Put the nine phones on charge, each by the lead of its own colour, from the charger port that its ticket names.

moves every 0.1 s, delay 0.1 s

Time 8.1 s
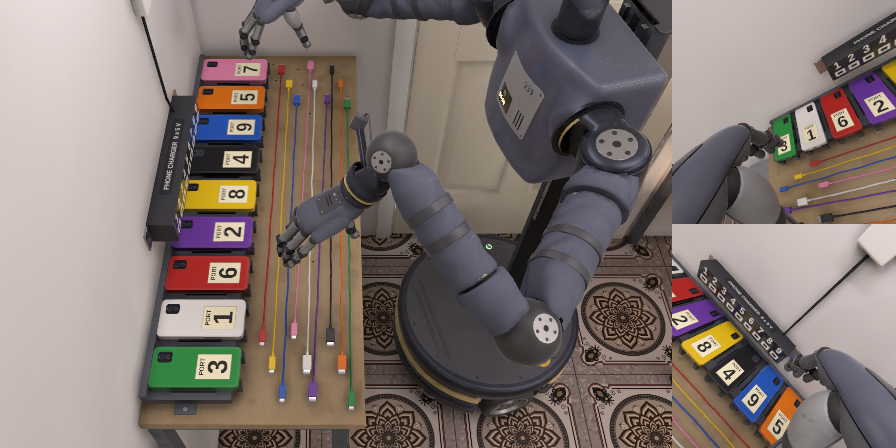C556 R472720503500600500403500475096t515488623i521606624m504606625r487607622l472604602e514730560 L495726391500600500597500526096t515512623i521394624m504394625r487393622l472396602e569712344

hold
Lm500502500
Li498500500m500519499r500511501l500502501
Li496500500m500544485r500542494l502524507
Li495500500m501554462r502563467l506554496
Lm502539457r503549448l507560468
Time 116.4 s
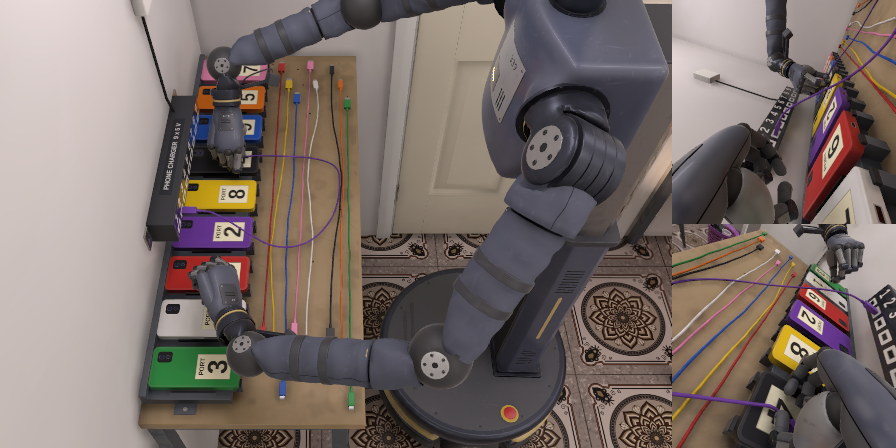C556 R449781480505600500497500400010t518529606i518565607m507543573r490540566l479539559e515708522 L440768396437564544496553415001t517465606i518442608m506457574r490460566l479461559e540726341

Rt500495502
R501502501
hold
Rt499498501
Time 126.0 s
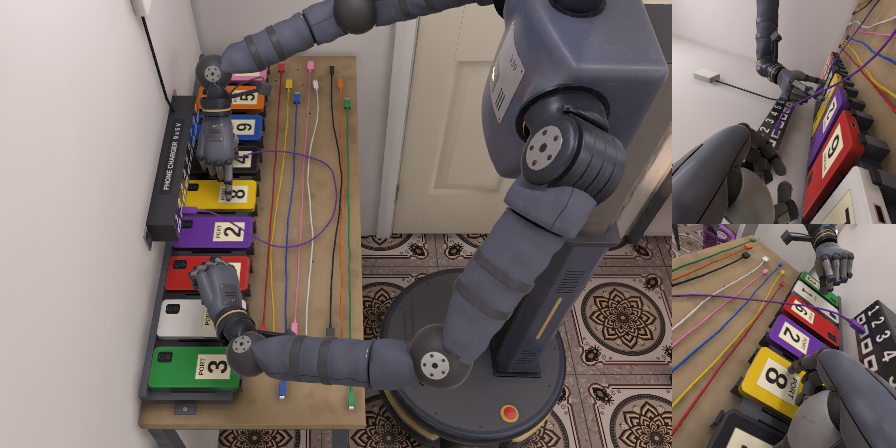C556 R445776467505600499497499400070t515489623i515605624m507544574r490540566l479539559e511705515 L440768396437564544496553415001t517465606i518442608m506457574r490460566l479461559e540726341

R500502501498500500500
hold
R501501500
hold
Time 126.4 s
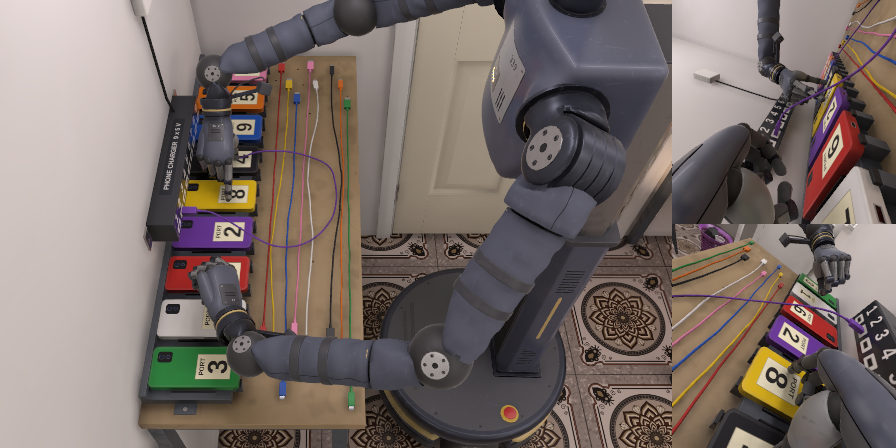C556 R445777467505600496497497400071t515489623i515605624m507544574r490540566l479539559e511706514 L440768396437564544496553415001t517465606i518442608m506457574r490460566l479461559e540726341

hold
hold
hold
hold
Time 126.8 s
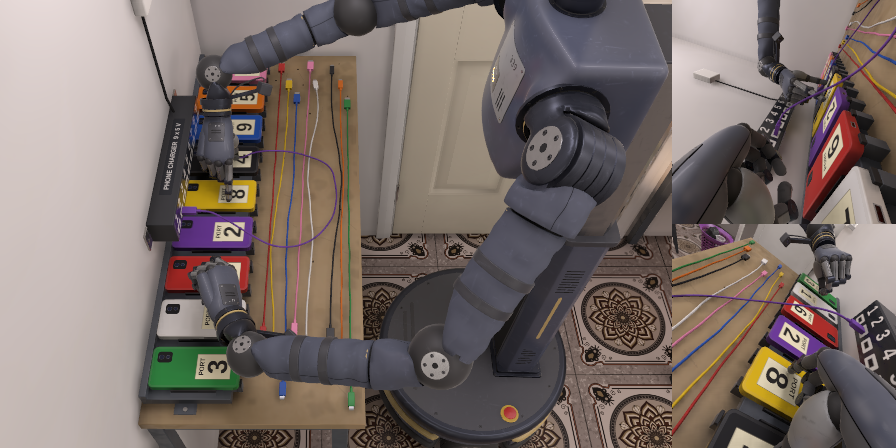C556 R445777467505600497497497400071t515489623i515605624m507544574r490540566l479539559e511706514 L440768396437564544496553415001t517465606i518442608m506457574r490460566l479461559e540726341

hold
hold
Rt500501500
Rt500502500
R500501500499500500500
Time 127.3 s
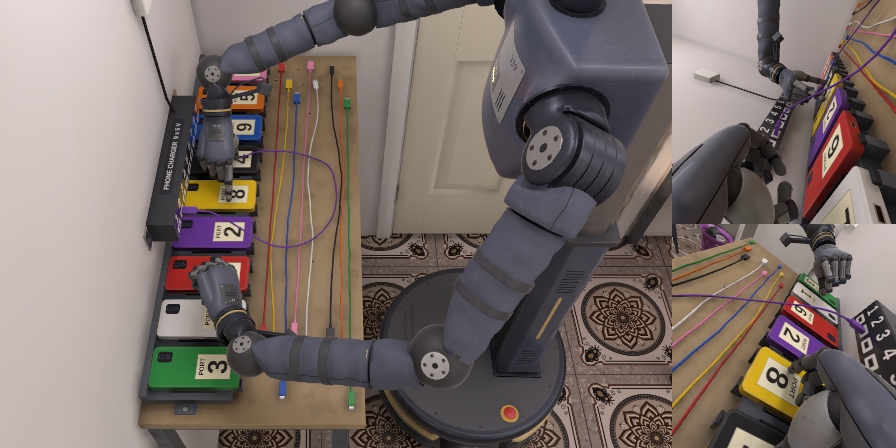C556 R445777467505600497497497400071t515489623i515605624m507544574r490540566l479539559e511706514 L440768396437564544496553415001t517465606i518442608m506457574r490460566l479461559e540726341

Rt501503500
Rt501504500
Rt501503501
hold
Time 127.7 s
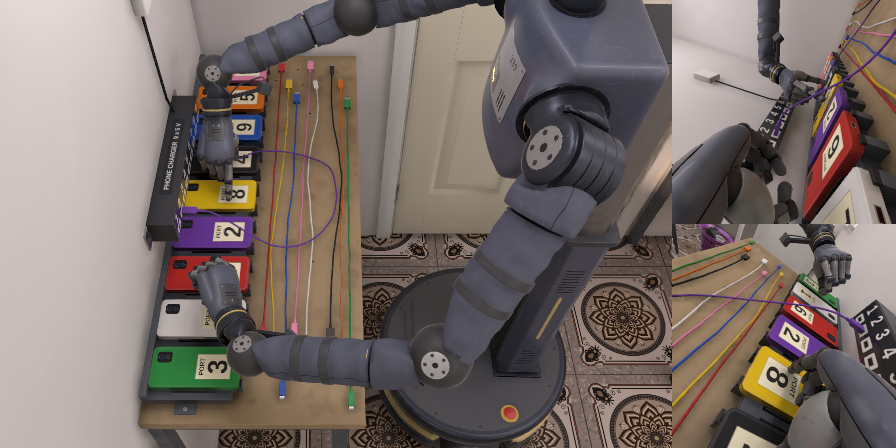C556 R445777467505600497497497400069t515491622i515605624m507544574r490540566l479539559e511706514 L440768396437564544496553415001t517465606i518442608m506457574r490460566l479461559e540726341

hold
hold
hold
hold
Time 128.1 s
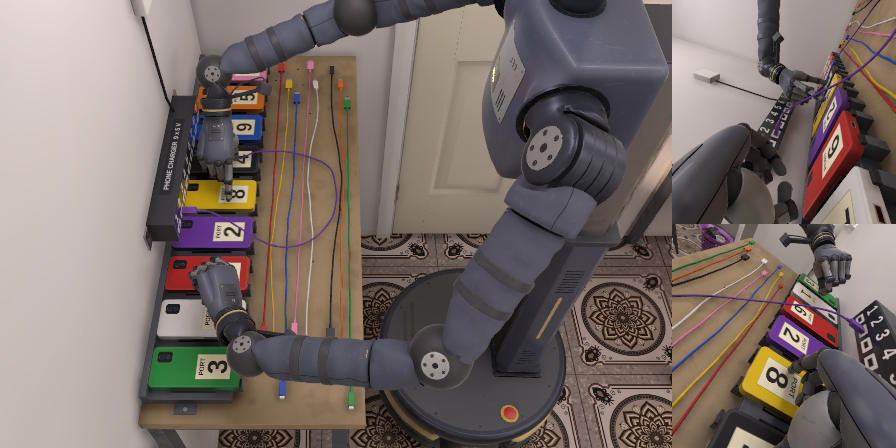C556 R445777467505600497497497400069t516490623i515605624m507544574r490540566l479539559e511706514 L440768396437564544496553415001t517465606i518442608m506457574r490460566l479461559e540726341

hold
R500501501
R500501502
R501501503t500502500
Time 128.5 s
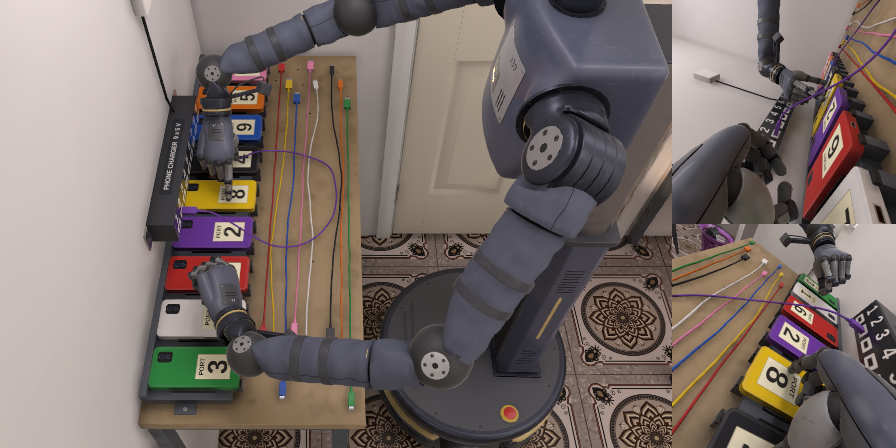C556 R445777467505600497497497400068t516491623i515605624m507544574r490540566l479539559e511706514 L440768396437564544496553415001t517465606i518442608m506457574r490460566l479461559e540726341

R501501504
R500501505
R500501505
R500501506
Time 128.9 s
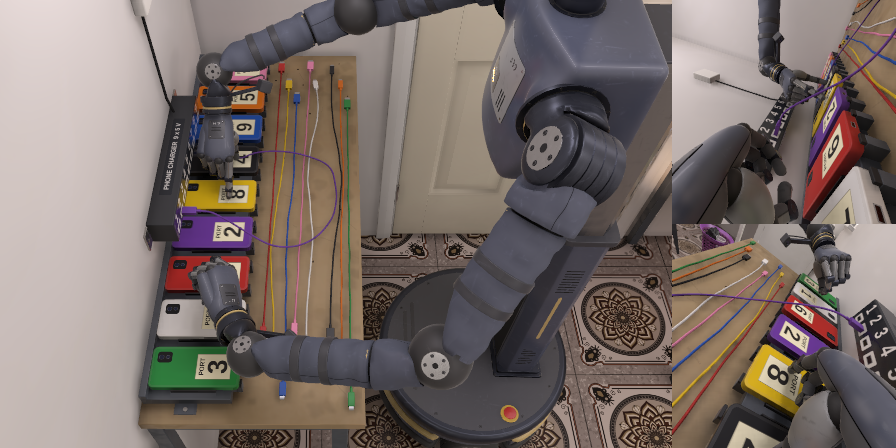C556 R445776469505600496497497400066t516494623i515605624m507544574r490540566l479539559e512706515 L440768396437564544496553415001t517465606i518442608m506457574r490460566l479461559e540726341

R500501505
R500501504
R500502504
hold
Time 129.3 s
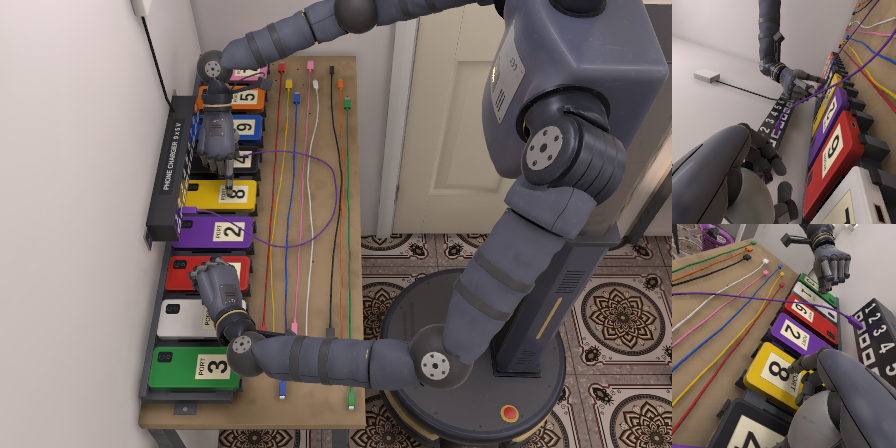C556 R445776470505600496497496400065t516495624i515605624m507544574r490540566l479539559e512706516 L440768396437564544496553415001t517465606i518442608m506457574r490460566l479461559e540726341

hold
hold
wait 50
R500500502
R500498502
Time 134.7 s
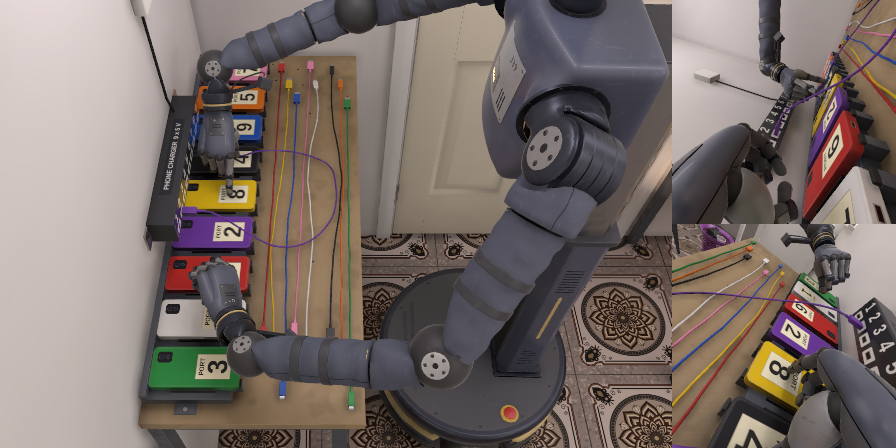C556 R445776471505600497497497400065t516495624i515605624m507544574r490540566l479539559e512706516 L440768396437564544496553415001t517465606i518442608m506457574r490460566l479461559e540726341

R500496501
R500495500t499507503i500491502
R501496499t499510502i500490502
R503498499500499500500t499506500i500492501
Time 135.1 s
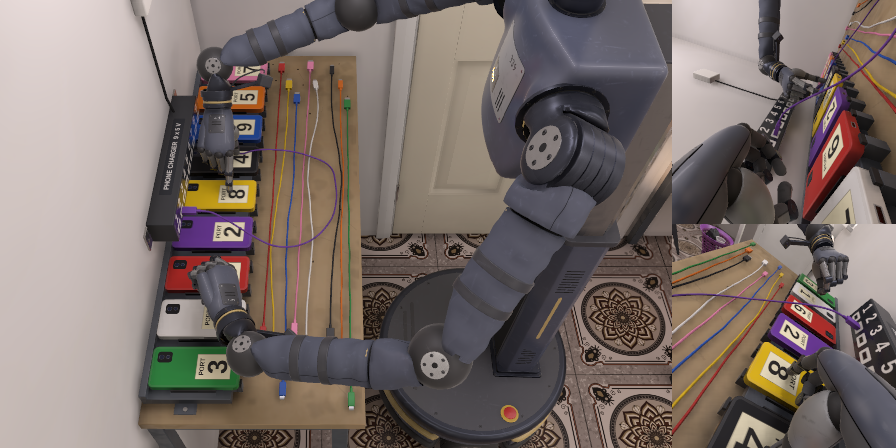C556 R446775471506600496497496400061t515496625i515600625m507544574r490540566l479539559e512706518 L440768396437564544496553415001t517465606i518442608m506457574r490460566l479461559e540726341

R505500500500498501500t500500499i500496500
R506500500500498501500t500500499i500496500
R507500501500498500500t500503499i500496499e502498509
R508500500501497500500i500496498
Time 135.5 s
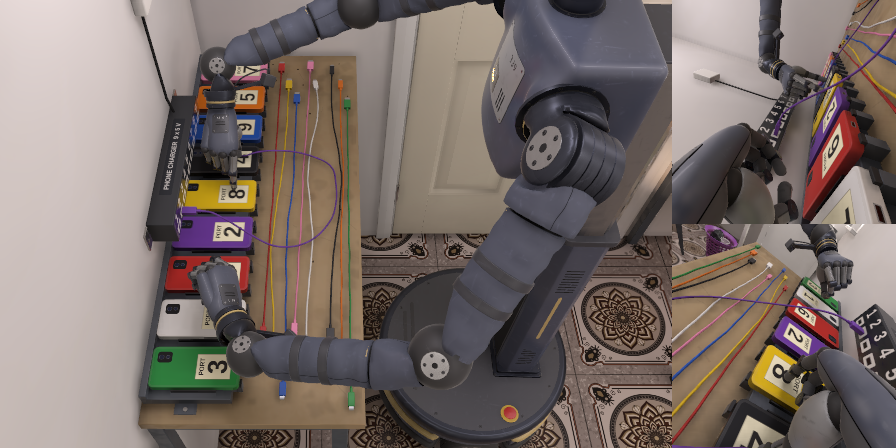C556 R448775471505600496500496400052t515501625i515592626m507544574r490540566l479539559e513706520 L440768396437564544496553415001t517465606i518442608m506457574r490460566l479461559e540726341

R508500500501497501500t500504496i500495494
R508501500500497501500t500505493i500495493
R508500501500497501500t500504493i500496492
R508500501500497500500t500503493i500496492
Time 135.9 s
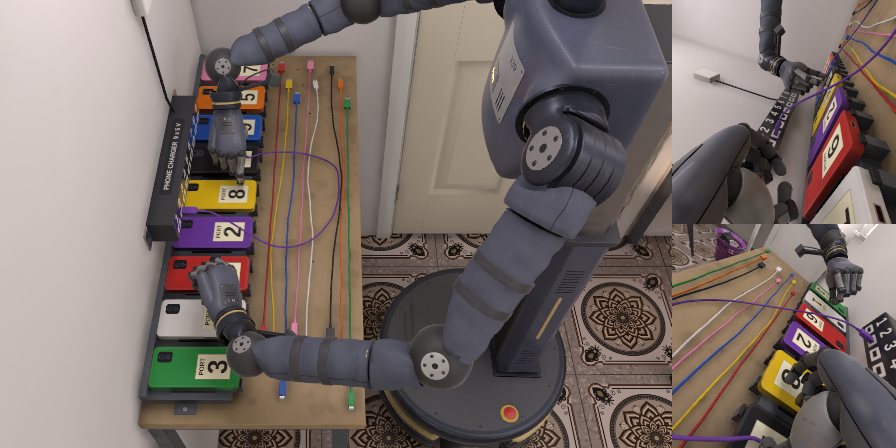C556 R451775471504600497504497400042t515508619i515585619m507544574r490540566l479539559e514706524 L440768396437564544496553415001t517465606i518442608m506457574r490460566l479461559e540726341

R508500501500497500500t500505491i500496492
R507500500501497501500t501506492i501496493
R507500500501498501500t501506494i501495496
R508501500500498500500t501504496i501495498
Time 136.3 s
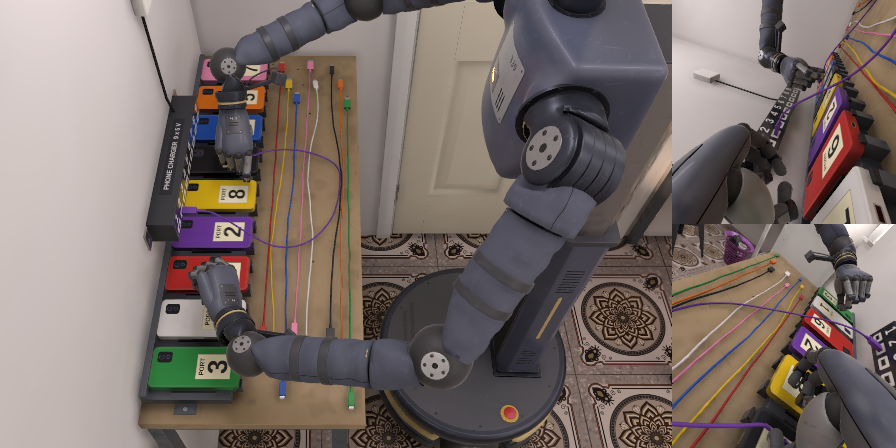C556 R454775471503600498509498400032t516514609i516579608m507544574r490540566l479539559e516706527 L440768396437564544496553415001t517465606i518442608m506457574r490460566l479461559e540726341

R508501500500497500500t500504498i500496500
R508500501500497501500t500505499i500495500
R508500501500497501500t501505500i501495500
R508500500501497500500t501504500i501495500
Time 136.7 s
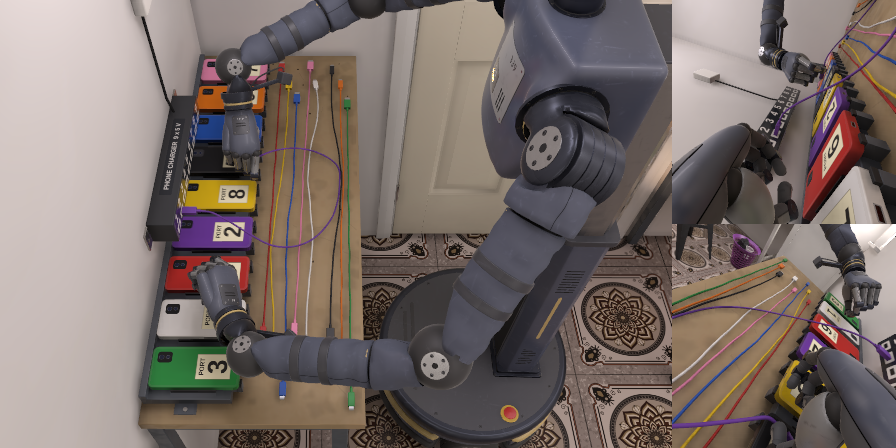C556 R458775472502600499513498401023t516520606i516573608m507544574r490540566l479539559e517707530 L440768396437564544496553415001t517465606i518442608m506457574r490460566l479461559e540726341

R507500500501497500500i501495500
R507500500500497501500i500495500
R508500501500497501500t500503500i500495500
R508500501t500504500i500495500
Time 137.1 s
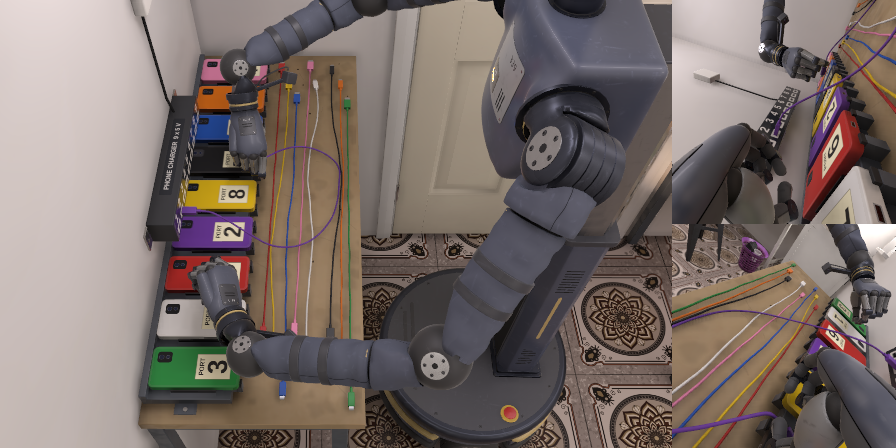C556 R461776472501600499517499401017t517523606i517566608m507544574r490540566l479539559e519707532 L440768396437564544496553415001t517465606i518442608m506457574r490460566l479461559e540726341

R508501500501497500500t501504500i501495500
R508501500501497500500t501504500i501495500
R507500499500497500500t501504500i501495500
R507501499500497500500t500504500i500495500
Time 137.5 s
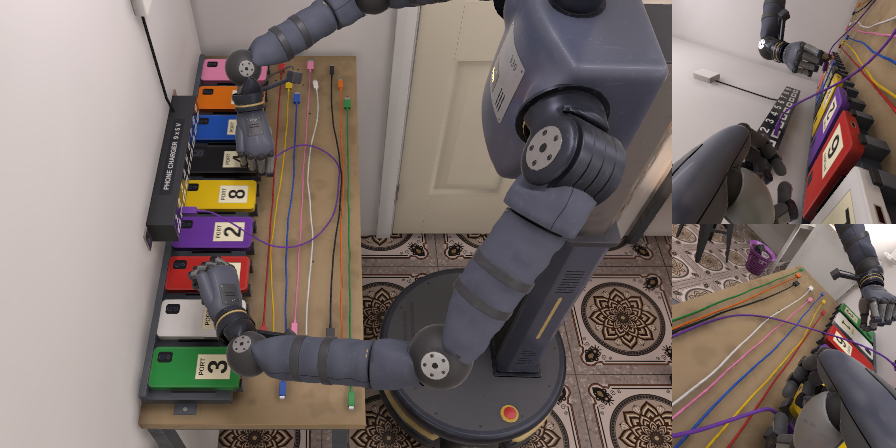C556 R464776472501600500521500402009t518528607i518560608m507544574r490540566l479539559e520708534 L440768396437564544496553415001t517465606i518442608m506457574r490460566l479461559e540726341

R508502498500496500500t500504500i500495500
R508502498500496500500t500504500i501495500
R507501498500497500500t500504500i501495500
R507501498500497500500t500504499i501495499
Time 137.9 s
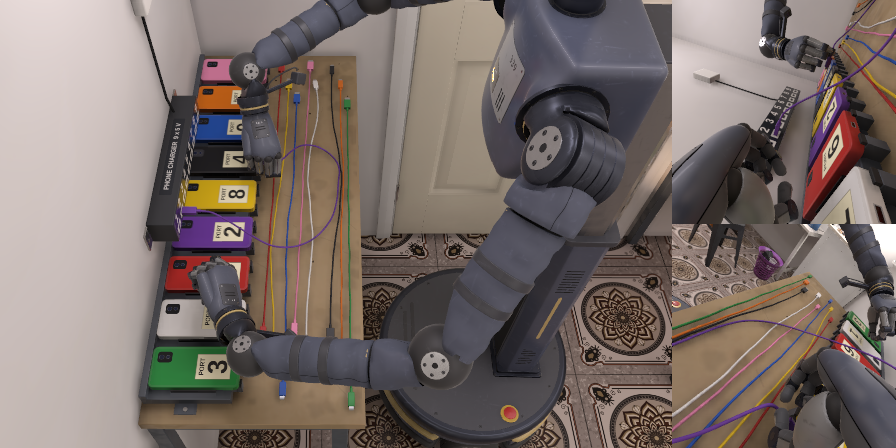C556 R468776471500600500527500404001t518533607i519554608m507544574r490540566l479539559e521708534 L440768396437564544496553415001t517465606i518442608m506457574r490460566l479461559e540726341

R507501498500496500500t500504500i500495499
R507502498500496500500t500504500i500496499
R506502498500497500500t500504500
R506501498500497500500t500505499
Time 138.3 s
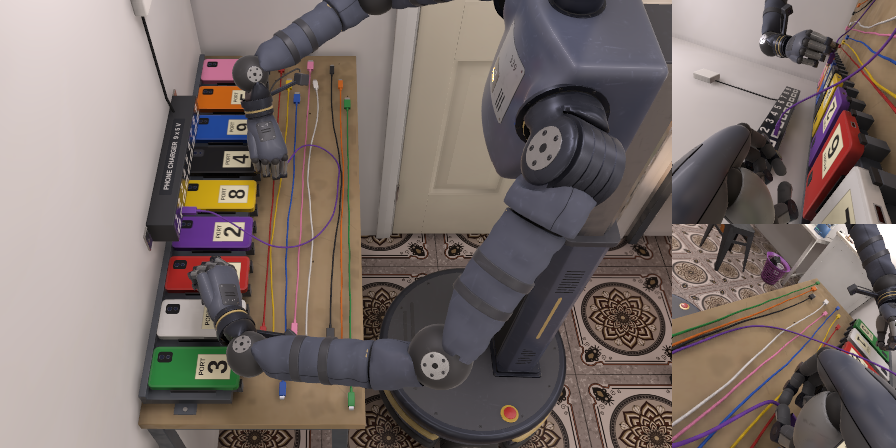C556 R471777470500600500532500405000t518537607i519549608m507544574r490540566l479539559e521709535 L440768396437564544496553415001t517465606i518442608m506457574r490460566l479461559e540726341

R505501498t500506499
R504501499500499500500t500501499i500499499
R502502500500499500500t501503497i501496497m500500499r500500499l500500499
R500503500m500500497r500500497l500500498
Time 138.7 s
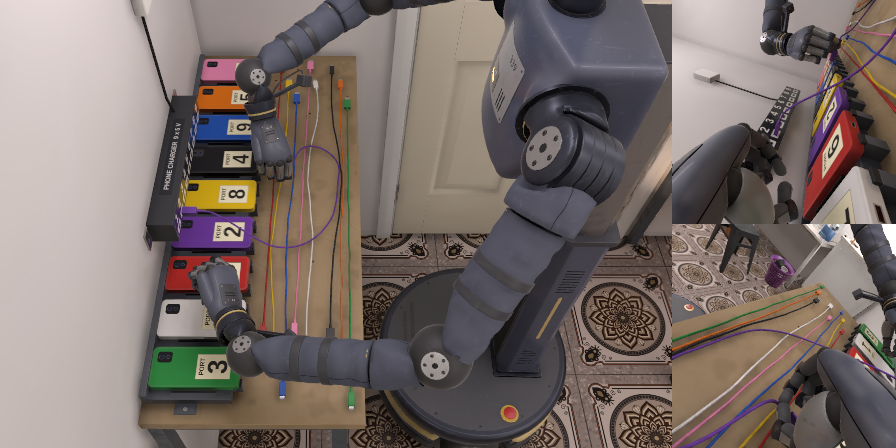C556 R472778470500600500534500406000t517538607i519550608m507544574r490540566l479539559e522709535 L440768396437564544496553415001t517465606i518442608m506457574r490460566l479461559e540726341

R500505499l500500497e498499498
R500506498m500500497r500500497
R499506499m500500497r500501498l500501498
R499506499m500500497r500501498
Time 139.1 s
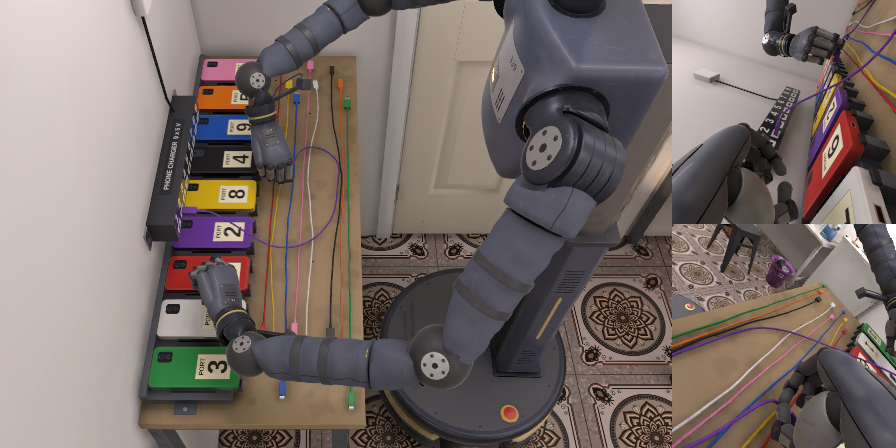C556 R472780469500600500535500406000t518538607i520550608m507544571r490540562l478539556e521709534 L440768396437564544496553415001t517465606i518442608m506457574r490460566l479461559e540726341

R500505499
R500504499
hold
hold
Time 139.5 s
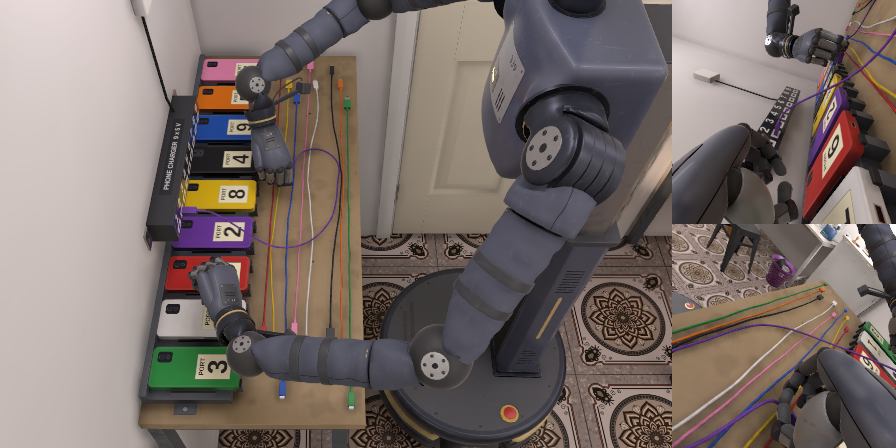C556 R472782469500600500535500406000t518538607i520550608m507544568r490541561l478540555e521710533 L440768396437564544496553415001t517465606i518442608m506457574r490460566l479461559e540726341

R500500501
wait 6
R499500500
R498500499
R496500499
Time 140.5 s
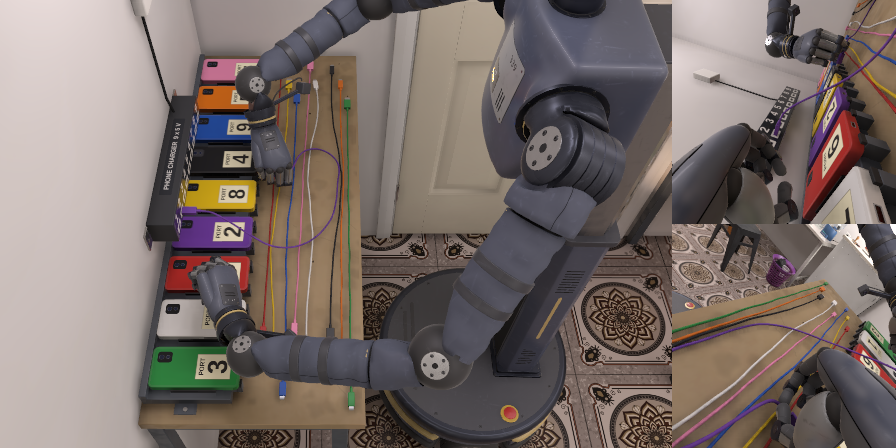C556 R472782469500600500535500406000t518538607i520550608m507544568r490541561l478540555e521710533 L440768396437564544496553415001t517465606i518442608m506457574r490460566l479461559e540726341

R495501499
R495501499
R495501500
R495501500
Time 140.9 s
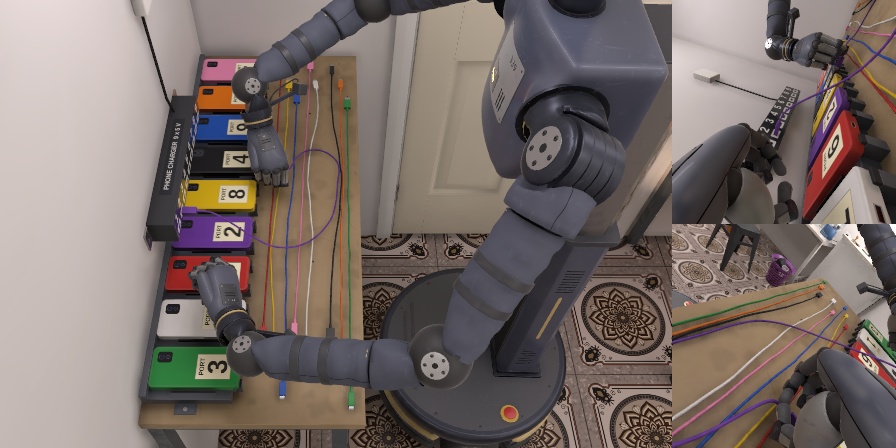C556 R470783469500600500535500406000t518538607i520550608m507544568r490541561l478540555e520711531 L440768396437564544496553415001t517465606i518442608m506457574r490460566l479461559e540726341

R495501499499501500500
R494501499
R494501500500502500500
R495500500500503500500
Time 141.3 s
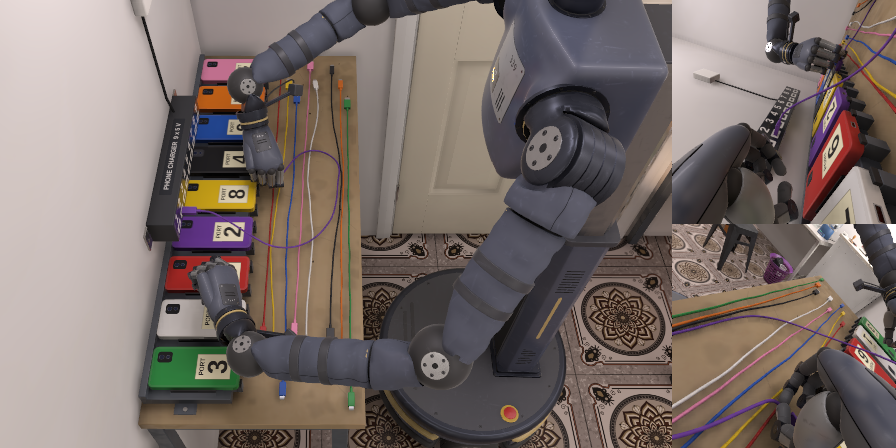C556 R467783468500600499534499406000t518538607i520550608m507544568r490541561l478540555e519711528 L440768396437564544496553415001t517465606i518442608m506457574r490460566l479461559e540726341

R495500500500504500500
R495500500500504500500
R495499500500504500500
R494499500500504501500
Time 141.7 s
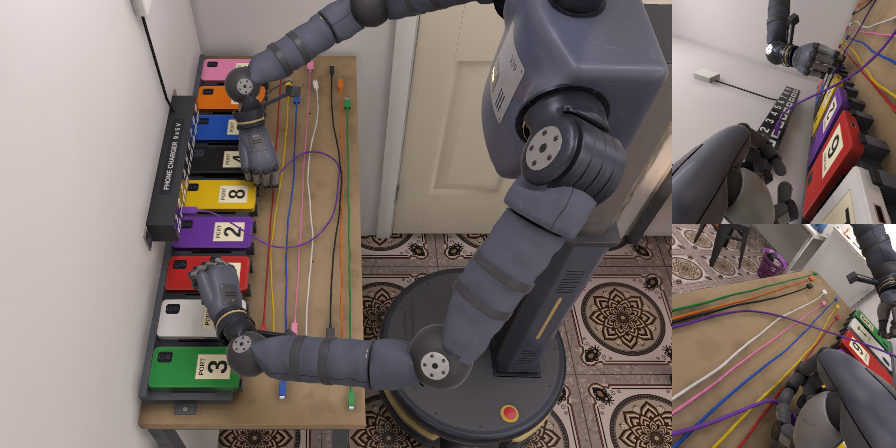C556 R465783468501600500529499404000t518538607i520550608m507544568r490541561l478540555e519711527 L440768396437564544496553415001t517465606i518442608m506457574r490460566l479461559e540726341

R494500500500504501500
R495500500500503500500
R496500500500503500500
R497500500
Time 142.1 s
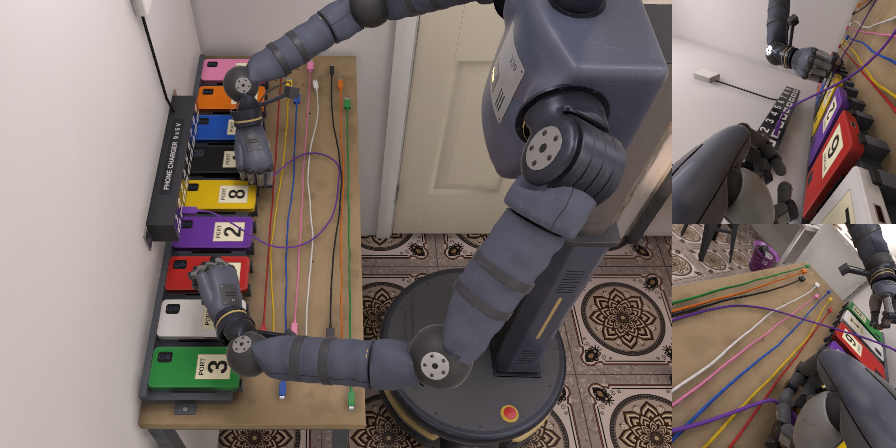C556 R463783468500600500523500403000t518538607i520550608m507544568r490541561l478540555e518711527 L440768396437564544496553415001t517465606i518442608m506457574r490460566l479461559e540726341

R498500501500501500500
hold
hold
hold
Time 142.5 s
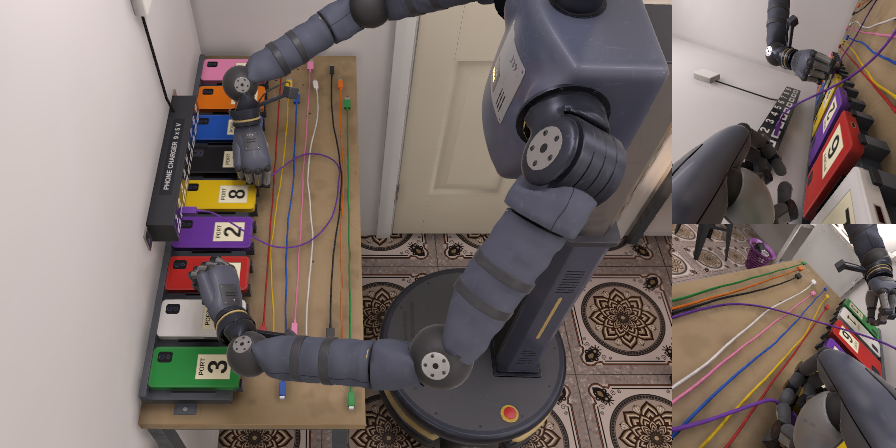C556 R462783468500600500521500402000t518538607i520550608m507544568r490541561l478540555e518711527 L440768396437564544496553415001t517465606i518442608m506457574r490460566l479461559e540726341

hold
hold
R500501500
R500502500500501500500
R500503502
